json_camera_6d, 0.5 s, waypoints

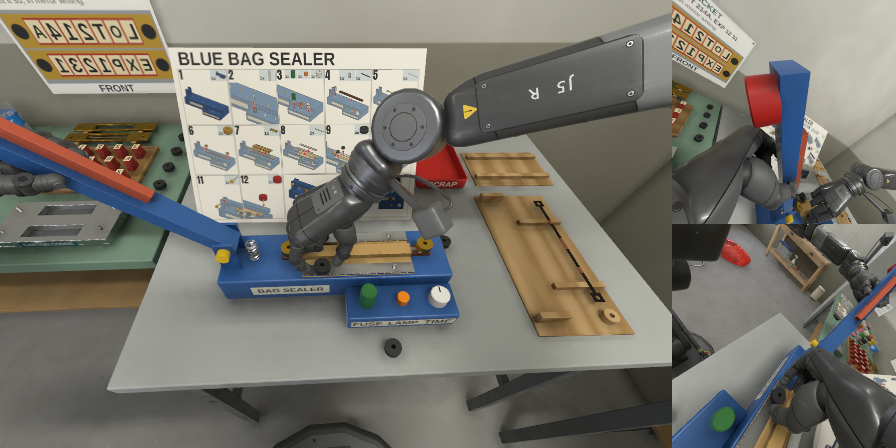R -21 56 421, -1 64 77, -97 18 -16, 18, tips 15 24 125, 15 69 126, 6 45 71, -10 42 63, -21 41 58. L -294 -62 311, 98 9 17, 4 77 -64, 16, tips 15 -25 124, 15 -66 126, 6 -45 62, -10 -43 55, -22 -41 51. Base. Head -4 40. Camera 447, 1 -64 -77
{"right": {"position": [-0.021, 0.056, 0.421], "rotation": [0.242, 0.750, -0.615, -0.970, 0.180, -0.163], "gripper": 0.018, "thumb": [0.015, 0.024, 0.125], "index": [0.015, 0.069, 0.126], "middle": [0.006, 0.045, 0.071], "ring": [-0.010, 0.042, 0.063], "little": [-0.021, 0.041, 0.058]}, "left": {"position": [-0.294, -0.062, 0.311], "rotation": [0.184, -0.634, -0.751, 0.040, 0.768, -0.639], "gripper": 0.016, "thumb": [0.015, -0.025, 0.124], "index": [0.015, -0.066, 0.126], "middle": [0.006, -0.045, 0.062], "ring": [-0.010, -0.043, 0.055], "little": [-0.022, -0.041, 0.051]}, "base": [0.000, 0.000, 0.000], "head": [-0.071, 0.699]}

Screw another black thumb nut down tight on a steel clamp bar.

{"right": {"position": [-0.021, 0.055, 0.421], "rotation": [0.994, 0.097, -0.058, -0.112, 0.766, -0.633], "gripper": 0.018, "thumb": [0.015, 0.024, 0.125], "index": [0.015, 0.069, 0.126], "middle": [0.006, 0.044, 0.073], "ring": [-0.010, 0.041, 0.065], "little": [-0.021, 0.040, 0.059]}, "left": {"position": [-0.294, -0.063, 0.311], "rotation": [0.191, -0.637, -0.747, 0.037, 0.765, -0.643], "gripper": 0.001, "thumb": [0.018, -0.039, 0.121], "index": [0.017, -0.051, 0.122], "middle": [0.006, -0.045, 0.062], "ring": [-0.010, -0.043, 0.055], "little": [-0.021, -0.040, 0.051]}, "base": [0.000, 0.000, 0.000], "head": [-0.065, 0.697]}
